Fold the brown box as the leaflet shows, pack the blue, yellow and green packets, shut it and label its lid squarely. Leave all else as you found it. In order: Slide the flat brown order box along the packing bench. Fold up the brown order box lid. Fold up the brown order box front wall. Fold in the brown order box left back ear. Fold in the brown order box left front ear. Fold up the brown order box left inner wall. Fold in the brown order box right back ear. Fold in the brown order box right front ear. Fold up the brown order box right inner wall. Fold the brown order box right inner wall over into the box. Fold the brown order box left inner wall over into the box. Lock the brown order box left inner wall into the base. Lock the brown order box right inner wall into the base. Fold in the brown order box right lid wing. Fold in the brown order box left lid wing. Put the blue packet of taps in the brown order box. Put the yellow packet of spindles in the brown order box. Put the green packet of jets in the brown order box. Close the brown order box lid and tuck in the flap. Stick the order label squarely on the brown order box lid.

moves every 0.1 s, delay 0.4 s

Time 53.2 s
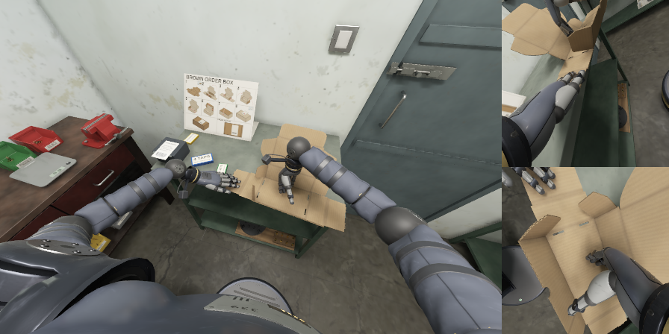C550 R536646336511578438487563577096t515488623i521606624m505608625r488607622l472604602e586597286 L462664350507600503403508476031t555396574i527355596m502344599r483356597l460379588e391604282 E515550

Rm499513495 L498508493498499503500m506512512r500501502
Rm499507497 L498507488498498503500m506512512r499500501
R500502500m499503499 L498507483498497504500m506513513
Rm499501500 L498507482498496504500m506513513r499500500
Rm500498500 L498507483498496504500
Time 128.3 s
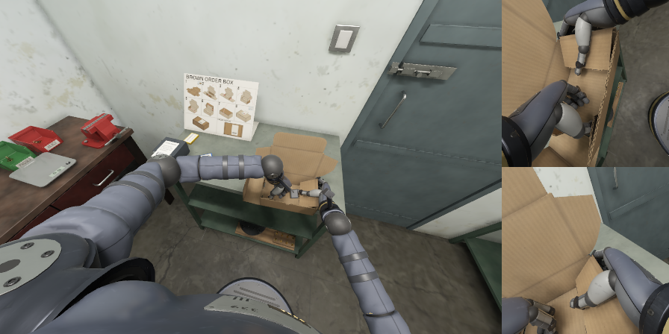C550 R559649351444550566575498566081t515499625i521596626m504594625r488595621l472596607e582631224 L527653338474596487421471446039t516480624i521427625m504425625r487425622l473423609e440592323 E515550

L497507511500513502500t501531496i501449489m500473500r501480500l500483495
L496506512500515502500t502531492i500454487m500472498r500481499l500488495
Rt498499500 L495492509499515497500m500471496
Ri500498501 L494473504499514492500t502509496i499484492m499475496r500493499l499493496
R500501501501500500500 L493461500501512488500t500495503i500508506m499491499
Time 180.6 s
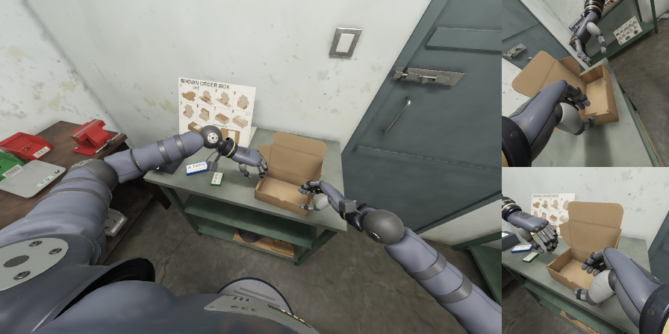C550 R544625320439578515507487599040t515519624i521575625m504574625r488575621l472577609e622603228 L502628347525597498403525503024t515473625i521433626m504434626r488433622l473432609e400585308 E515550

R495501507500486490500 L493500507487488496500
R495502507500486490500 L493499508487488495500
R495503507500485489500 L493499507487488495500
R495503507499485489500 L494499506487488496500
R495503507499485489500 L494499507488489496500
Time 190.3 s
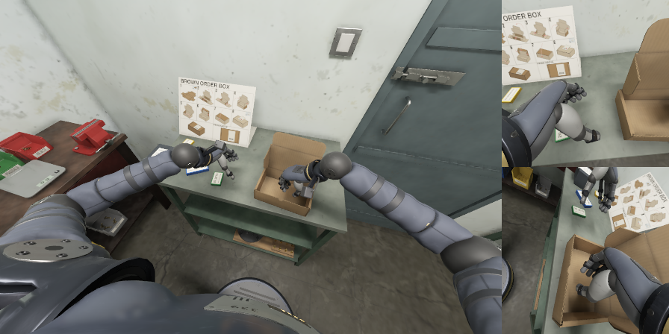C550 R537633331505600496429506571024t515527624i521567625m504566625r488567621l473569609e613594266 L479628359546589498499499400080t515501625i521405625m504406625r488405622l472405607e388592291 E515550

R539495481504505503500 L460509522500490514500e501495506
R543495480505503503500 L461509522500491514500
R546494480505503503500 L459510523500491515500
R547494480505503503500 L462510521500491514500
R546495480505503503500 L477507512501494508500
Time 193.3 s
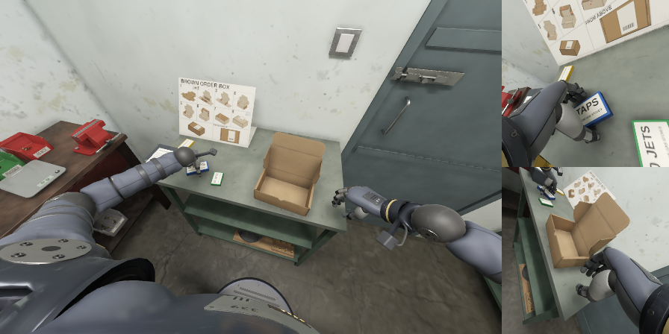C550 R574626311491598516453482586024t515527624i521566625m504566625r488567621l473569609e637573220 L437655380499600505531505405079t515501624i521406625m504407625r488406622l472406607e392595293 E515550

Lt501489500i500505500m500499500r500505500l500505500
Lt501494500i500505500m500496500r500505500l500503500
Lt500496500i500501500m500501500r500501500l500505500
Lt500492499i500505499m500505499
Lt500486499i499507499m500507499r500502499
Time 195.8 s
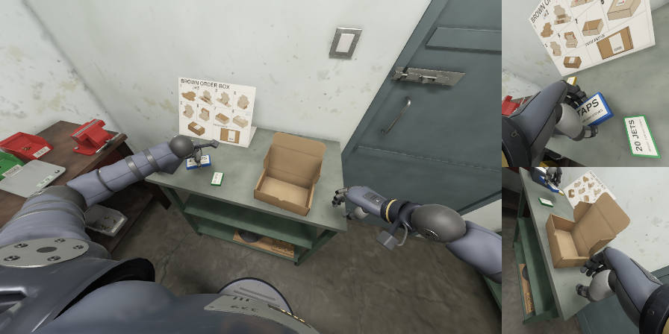C550 R574626311491598515453482586024t515527624i521566625m504566625r488567621l473569609e637573220 L448638373499600505518505402051t515490624i521424625m504424625r488423621l472428609e389590294 E515550

L542493473500516500500
L541493474500515500500
L541494473499515500500
L542494473499516499500
L542494475500513499500
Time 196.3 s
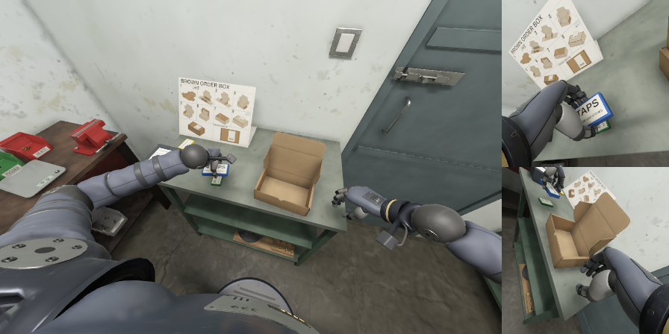C550 R574626311491598515453482586024t515527624i521566625m504566625r488567621l473569609e637573220 L470634359500600506489506401051t514490624i521424625m504424625r487423621l472428609e393593297 E515550

L542496478500509500500e528513514
L542498480500505500500e534514515
L543499483
L545499484
L547499486
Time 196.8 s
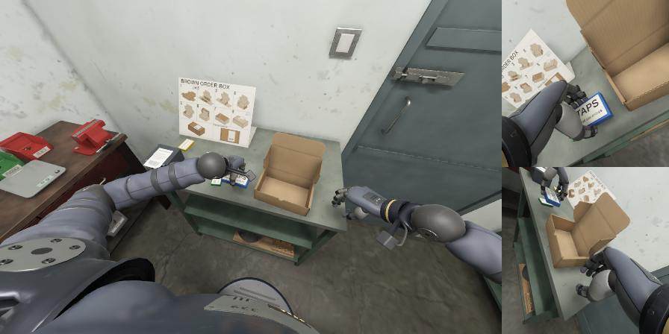C550 R574626311491598515453482586024t515527624i521566625m504566625r488567621l473569609e637573220 L493632345502600505465505406051t514490624i521424625m504424625r487423622l472428609e405599302 E515550

L546501492
L544502500
L543504509e541500509
L542508514
L533516514
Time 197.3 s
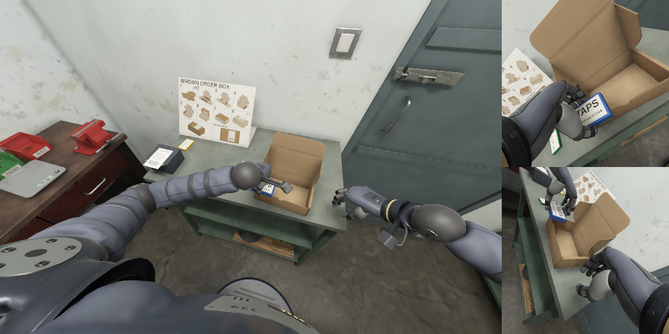C550 R574626311491598515453482586024t515527624i521566625m504566625r488567621l473569609e637573220 L517632338502600505464505407051t514490624i521424625m504424625r487423622l472428609e429608309 E515550

L522525510
L510534506
L502538503
L499535501
L499527500e497506494
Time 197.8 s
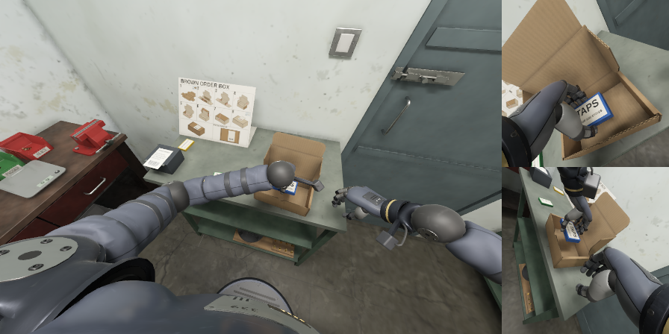C550 R574626311491598515453482586024t515527624i521566625m504566625r488567621l473569609e637573219 L536639343501600505464505407051t514490624i521424625m504424625r487423622l472428609e447609310 E515550

L500515499
L499505500
hold
L499500500
hold
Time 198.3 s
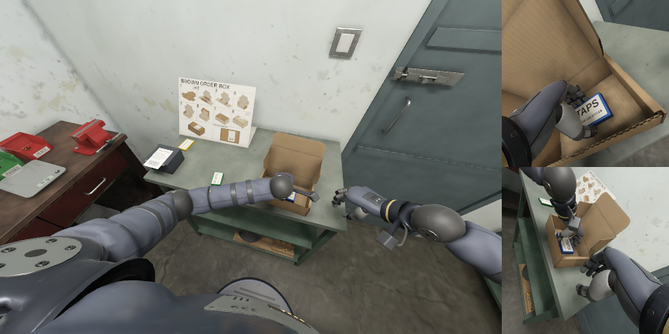C550 R574626311491598515453482586024t515527624i521566625m504566625r488567621l473569609e637573219 L537654344502600505464505407051t514490624i521424625m504424625r487423622l472428609e447613306 E515550

Lt500487499i500507499
Lt500494500i500503500m500502500r500501500
Lt500501500i500499500m500499500r500499500
Lt500502500i500498500m500498500r500498500l500498500
Lt500503500i500497500m500497500r500497500l500496500
Lt500503500i500496500m500496500r500496500l500495500
Lt500507500i500490500m500490500r500490500l500486500
Lt501506500i500492500m500492500l501488500
Lt501505500
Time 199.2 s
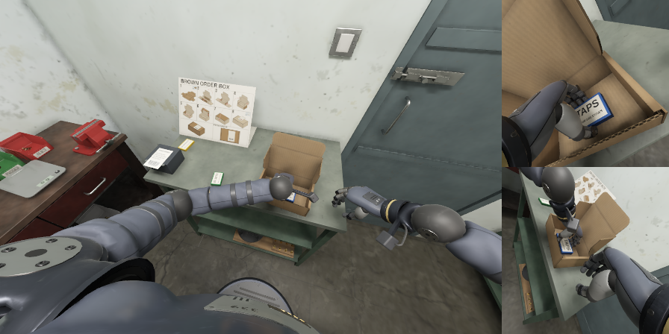C550 R574626311491598515453482586024t515527624i521566625m504566625r488567621l473569609e637573220 L537654344502600505464505407055t514492624i521422626m504422626r487422622l472427609e447613307 E515550

Lt501500500l500496499
Lt501497500i500501500
Lt501489501i500505500m500502500
Lt501481500i500509500m500505499
L500498500t500498500i500498500m500499500
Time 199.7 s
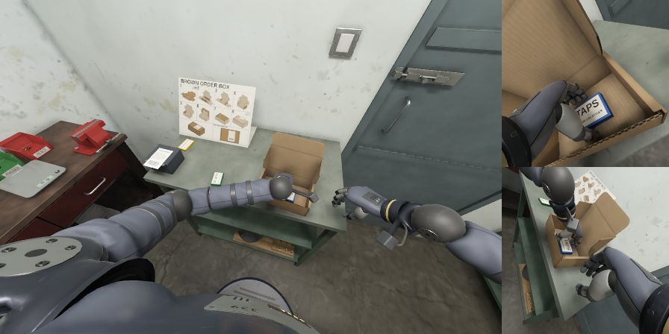C550 R574626311491598515453482586024t515527624i521566625m504566625r488567621l473569609e637573220 L537654344502600505464505407071t515499624i521413626m504413626r487411622l473411609e446613307 E515550

L500494500
L500478501t499508499i500494499
L500460500i500498500
L498454496t500501500e501487513
L494460490
L484471483
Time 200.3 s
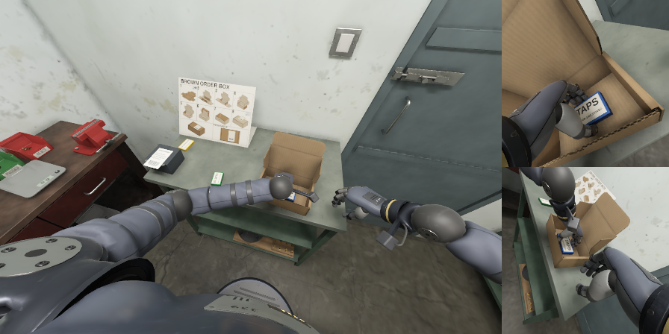C550 R574626311491598515453482586024t515527624i521566625m504566625r488567621l473569609e637573219 L537652344502600505464505407064t515492625i521413626m504413626r487411622l472410609e447612307 E515550

L474481478
L464490479
L457495485
L455499495e454495493
L456501504e453490494
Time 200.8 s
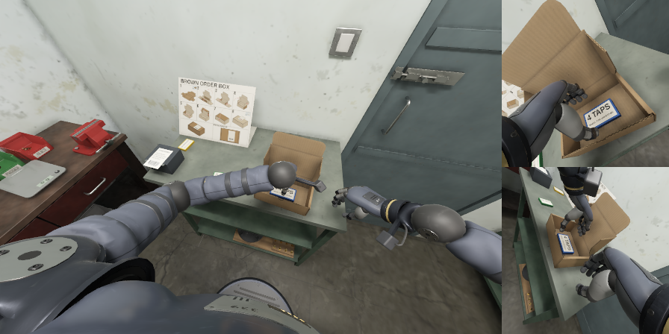C550 R574626311491598515453482586024t515527624i521566625m504566625r488567621l473569609e637573219 L532632339502600505464506407067t515494625i521412626m504412626r487411622l472410609e442608311 E515550

L455502511
L454502516
L453501520
L453501522
L454501525
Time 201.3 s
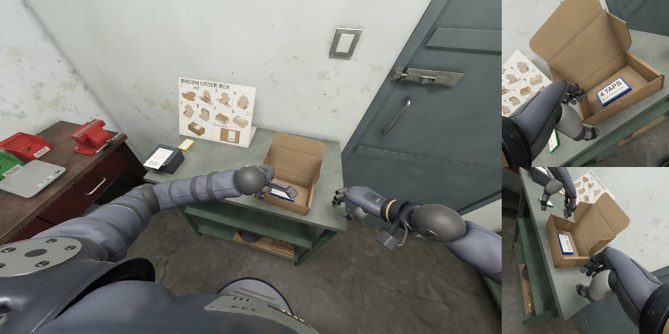C550 R574626311491598515453482586024t515527624i521566625m504566625r488567621l473569609e637573219 L510631335502600505464506407067t515494625i521412626m504412626r487411622l472410609e419605306 E515550

L456501529500501500500e463472487
L459501530e469472489
L461500530
L461500530
L459500531
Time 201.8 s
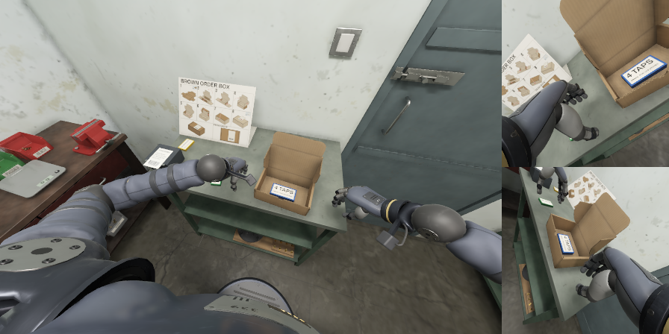C550 R574626311491598516453482586024t515527624i521566625m504566625r488567621l473569609e637573220 L485631347502600505463505407067t515494625i521412626m504412626r487411622l472410609e395593298 E515550

L458501531
L458501532
L460500531500501500500
L461500530
L461500530
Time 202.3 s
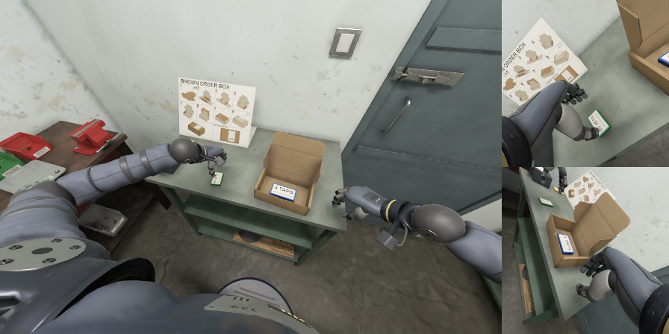C550 R574626311491598515453482586024t515527624i521566625m504566625r488567621l473569609e637573220 L463632363502600505463505407067t515494625i521412626m504412626r487411622l472410609e384582293 E515550

L460500531
L458500532
L458500532
L460500531
L461501529501501501500
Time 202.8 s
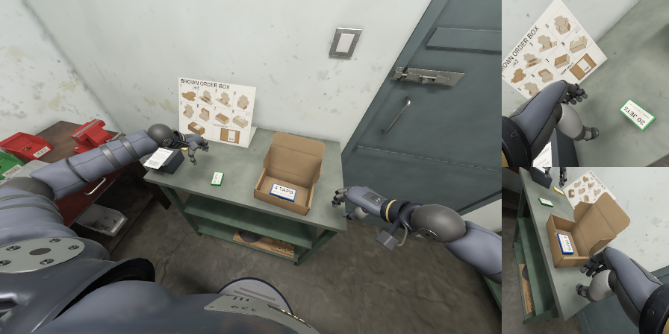C550 R574626311491598515453482586024t515527624i521566625m504566625r488567621l473569609e637573220 L441632380502600504462505408067t515494625i521412626m504412626r487411622l472410609e382577292 E515550

L461500530
L460500531
L471501522
L487501509
hold
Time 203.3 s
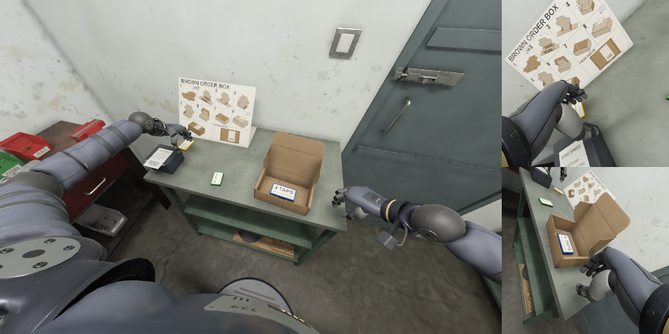C550 R574626311491598515453482586024t515527624i521566625m504566625r488567621l473569609e637573219 L419632396502600505461505408067t515494625i521412626m504412626r487411622l472410609e386579297 E515550

hold
L500499499500500500500
L500500500 B506500500
B520500500
B534500500
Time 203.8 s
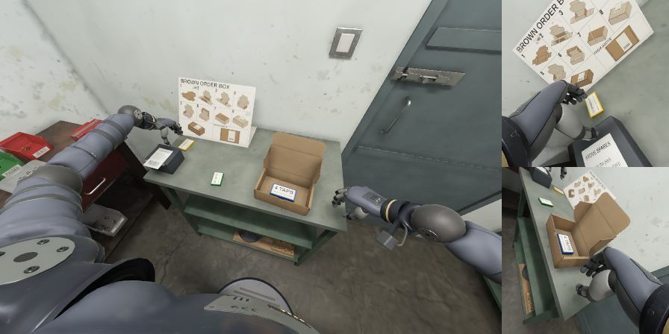C550 R574626311491598515453482586024t515527624i521566625m504566625r488567621l473569609e637573219 L409632404502600505461505408067t515494625i521412626m504412626r487411622l472410609e390580301 E515550

B539500500
B532500500
B517500500
hold
hold
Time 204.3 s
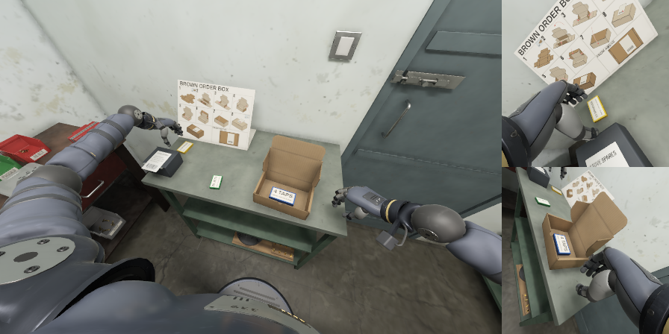C549 R574626312492598516453482586024t515527624i521566625m504566625r488567621l473569609e638573223 L409632404502600505461506408067t515494625i521412626m504412626r487411622l472410609e390580305 E515550

hold
hold
hold
hold
hold
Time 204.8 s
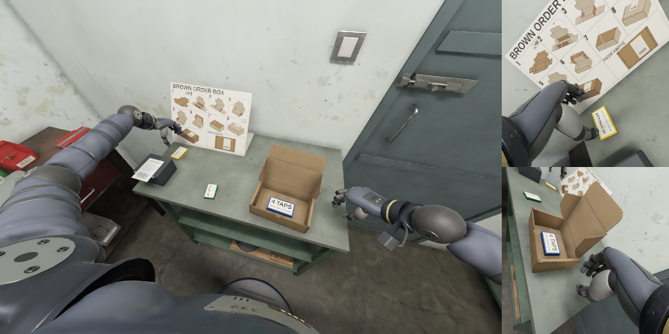C549 R574626312492598516453482586024t515527624i521566625m504566625r488567621l473569609e638573220 L409631404502600505461506408067t515494625i521412626m504412626r487411622l472410609e390580302 E515550

hold
hold
L500518502t500503500i500497500m500497500r500497500l500497499
L499537504t500512500i500488500m500488500r500489500l500491496
L498544502t500518498i500485499m500482499r500482500l500488494
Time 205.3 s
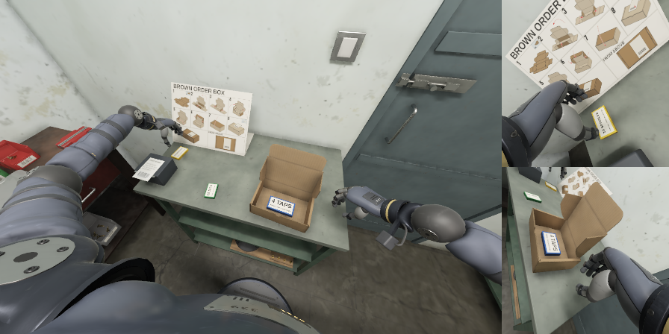C550 R574626311491598515453482586024t515527624i521566625m504566625r488567621l473569609e637573219 L409632404502600505461505408067t515494625i521412626m504412626r487411622l472410609e390580301 E515550

L497541501m500486499r500486500l500490495
L499535500500501501500i500493499l500494497
L501528500
L500516500
hold
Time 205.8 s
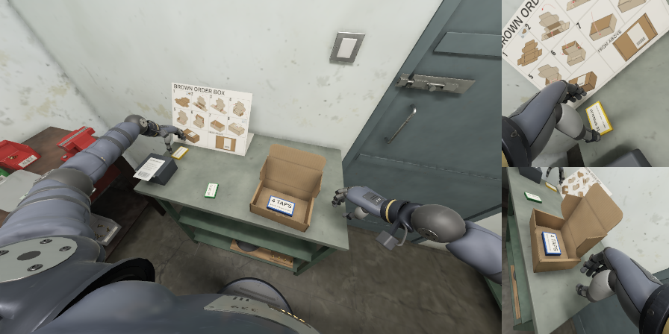C550 R574626311491598515453482586024t515527624i521566625m504566625r488567621l473569609e637573219 L408646404502600504461505408094t515508624i521399625m504398625r487397622l472400604e395586303 E515550

hold
hold
hold
Lt500499500
hold
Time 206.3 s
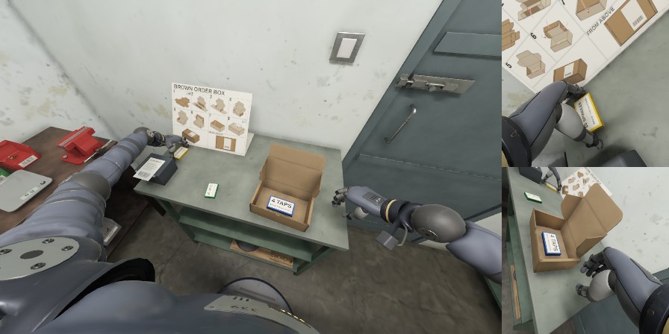C550 R574626311491598515453482586024t515527624i521566625m504566625r488567621l473569609e637573219 L408656405502600504460505408096t515513623i521395625m504394625r487394622l472396602e399590305 E515550

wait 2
Lt500485503i500508501m500509501r500507500l500505503
Lt500481502i500512501m500513501r500512500l500508505
Li500510500m500513500r500511500
Lt500486501i500505499m500511500r500511500l500508504
Lt500498501i500494500m500498500r500503500l500503501
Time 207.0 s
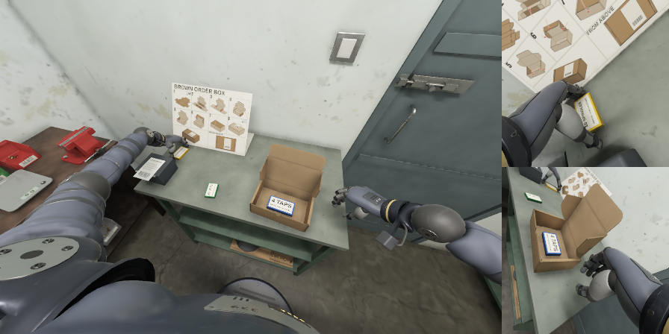C550 R574626311491598515453482586024t515527624i521566625m504566625r488567621l473569609e637573220 L408656404502600504460505408096t515512623i521396625m504394625r487394622l472396602e399590305 E515550

Lt500494501i500497501m500498500
Lt500487501i500501501m501499500
Lm501502500r500501500
Lt501487501i500503500
Li500503500m500503500
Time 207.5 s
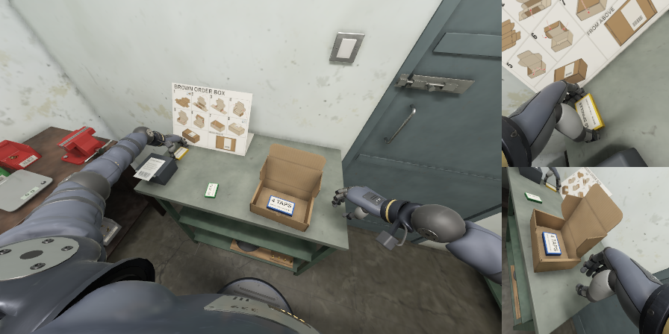C550 R574626312491598516453482586024t515527624i521566625m504566625r488567621l473569609e637573220 L408655405501600504460504408080t515500625i521403626m503406626r487407622l472407608e399589305 E515550

L501499501t500488500
L501490501l500501501
L500480501i500503500m500504500
L499475500i500505500m500505500r501503500
L500479499
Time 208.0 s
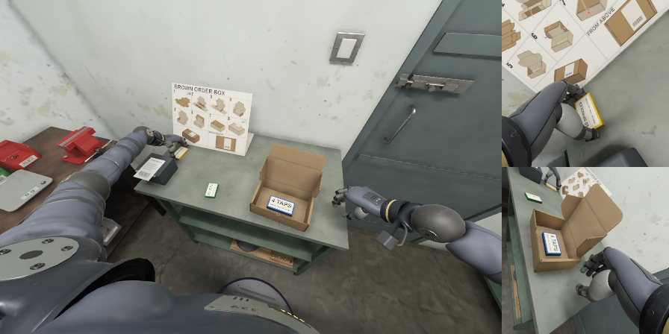C550 R574626311491598516453482586024t515527624i521566625m504566625r488567621l473569609e637573220 L408655404501600504460504408076t515497625i521405627m504406625r487406622l472406607e399589305 E515550

L500488500
hold
hold
hold
hold
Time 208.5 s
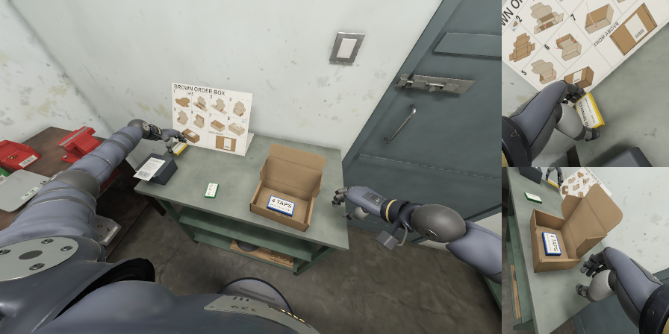C550 R574626312491598516453482586024t515527624i521566625m504566625r488567621l473569609e637573220 L408646405502600505460505408075t515496625i521406626m504406626r488407621l472407608e395586303 E515550

L503480497
L506464494e483482492
L512466486
L521480477
L530491469500499499500
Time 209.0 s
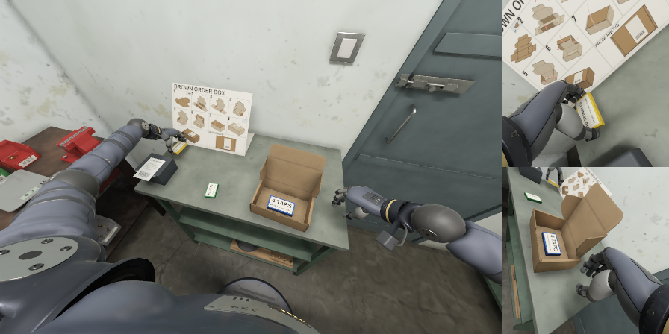C550 R574626311491598515453482586024t515527624i521566625m504566625r488567621l473569609e637573219 L409643404502600504460505408075t515496625i521406626m504406626r488407621l472407608e394585302 E515550

L535496465
L536499464
L535499465
L535499464
L536499462
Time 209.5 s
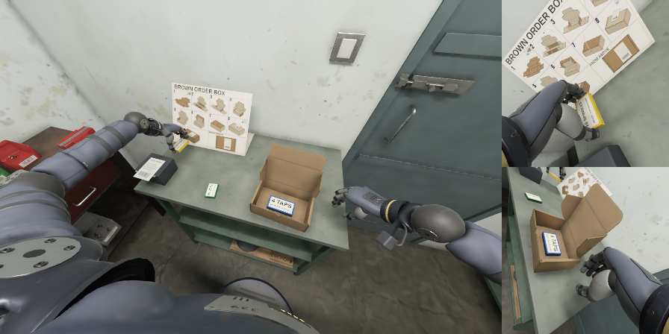C550 R574626311491598515453482586024t515527624i521566625m504566625r488567621l473569609e637573219 L421633391502600505461505408075t515496625i521406626m504406626r488407621l472407608e383577293 E515550

L537499462
L537499462
L536499463499499500500
L535499465
L536499465
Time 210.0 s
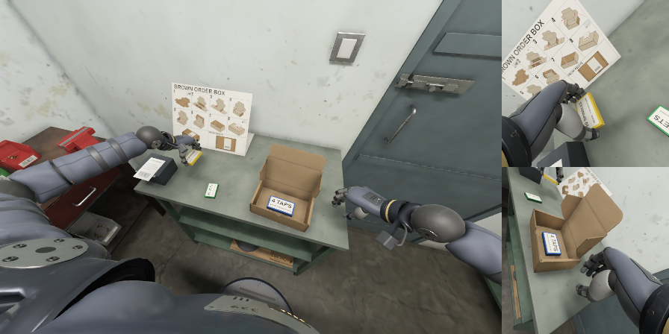C550 R574626311491598515453482586024t515527624i521566625m504566625r488567621l473569609e637573220 L440633372502600505461506408075t515496625i521406626m504406626r488407621l472407608e378575287 E515550

L536499463
L535499463500500500500e509515506
L534498465
L535498464
L537499463
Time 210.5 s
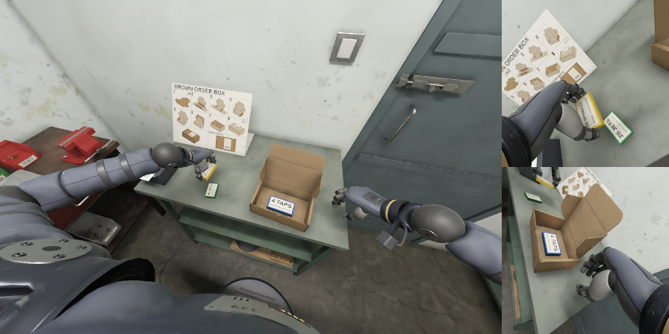C550 R574626311491598515453482586024t515527624i521566625m504566625r488567621l473569609e637573219 L460633352502600505462505408075t515496625i521406626m504406626r488407621l472407608e380580287 E515550

L538500464
L539499466500499500500
L540499471
L541499477t498489500r499503500
L544500481e550527515
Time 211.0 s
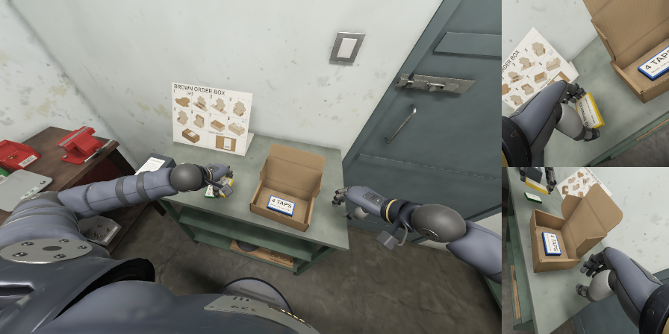C550 R574626311491598515453482586024t515527624i521566625m504566625r488567621l473569609e637573219 L479632333502600505462505408075t515496625i521406626m504406626r488407621l472407608e390594291 E515550

L547501483e554524514
L548501488e555520512
L547501494e553515510
L546502505e548508510
L543504514e542503510
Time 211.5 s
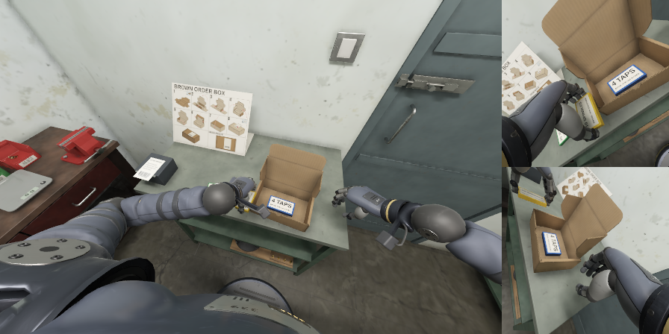C550 R574626311491598515453482586024t515527624i521566625m504566625r488567621l473569609e637573219 L502632321502600505463506407075t514496625i521406626m504406626r487407621l472407608e415611298 E515550

L538509518
L533516517
L522525512
L510531507
L502532503t500489500
